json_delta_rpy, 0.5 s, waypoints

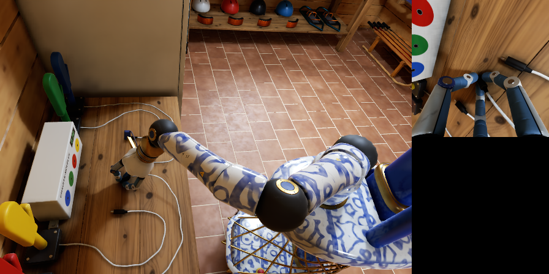R 679 46 877, 47 9 -88, -86 -16 -48, 11, tips 0 -14 145, 11 6 145, -12 7 146. Base. Camera 486 431 1608, -5 -63 -77, -99 -8 13

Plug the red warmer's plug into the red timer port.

{"arm": {"position": {"x": 20.3, "y": 4.8, "z": -0.7}, "rotation": {"roll": -0.1, "pitch": 0.1, "yaw": 0.0}, "grip": 0.00, "thumb": {"thumb_x": 0.0, "thumb_y": 5.1, "thumb_z": -2.1}, "index": {"index_x": -6.7, "index_y": -3.5, "index_z": -3.0}, "middle": {"middle_x": 7.7, "middle_y": -3.8, "middle_z": -3.0}}, "base": {"forward": -0.1, "left": 0.1, "turn_left": 0.0}}
